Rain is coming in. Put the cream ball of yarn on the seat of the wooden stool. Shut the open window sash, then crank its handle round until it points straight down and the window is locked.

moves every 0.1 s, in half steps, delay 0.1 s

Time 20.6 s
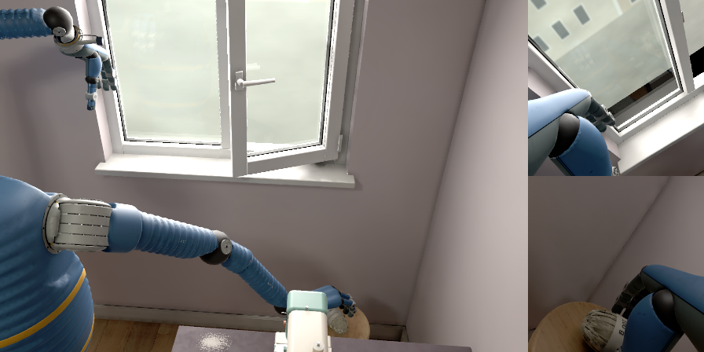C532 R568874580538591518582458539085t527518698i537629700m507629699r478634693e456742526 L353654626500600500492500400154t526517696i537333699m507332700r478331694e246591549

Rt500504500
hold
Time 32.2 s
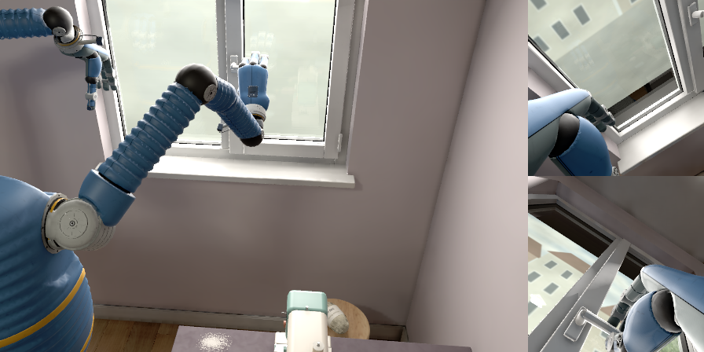C532 R482645670506500600500400500011t527557698i537593700m507594699r478593694e449609530 L353654625500600500492500400154t526517696i537333699m507332700r478331694e246591549

R484552510495498530500
R478558513494498540500t503522492r501493498
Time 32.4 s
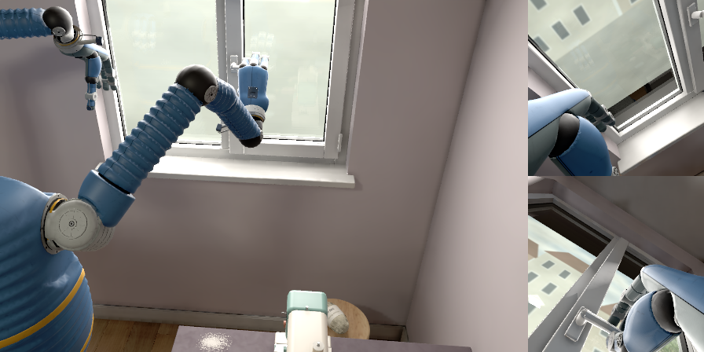C532 R482646670506500600504400500011t526560697i537596701m507598700r477597695e450610530 L353654625500600500492500400154t526517696i537333699m507332700r478331694e246591550

R473558516495496544500
R469554516495496544500
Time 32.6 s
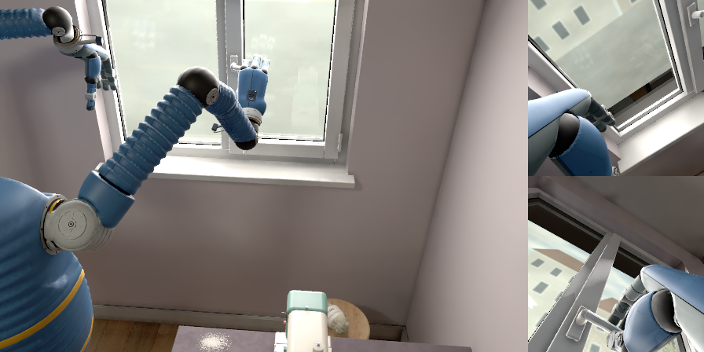C532 R482648670507500600515401499010t526562697i537597701m507599701r477598695e451612530 L353654625500600500492500400154t526517696i537333699m507332700r478331694e246591550

R465552517497494544500
R461548518497494544500
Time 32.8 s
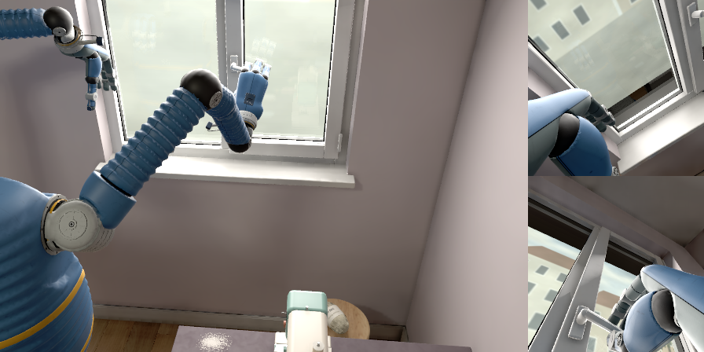C532 R481651670507500600529404498010t526562696i537598701m507599701r478598695e452613529 L353654625500600500492500400154t526517696i537333699m507332700r478331694e246591550

R455544517495492544500
R453540519495492544500
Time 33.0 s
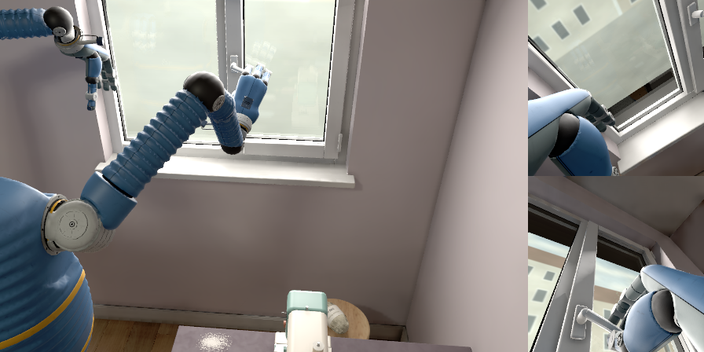C532 R480653670507499600542409496010t526562696i537598702m507599701r478598695e454614529 L353654625500600500492500400154t526517696i537333699m507332700r478331694e246591550

R449536518497490544500
R444534520498490542500
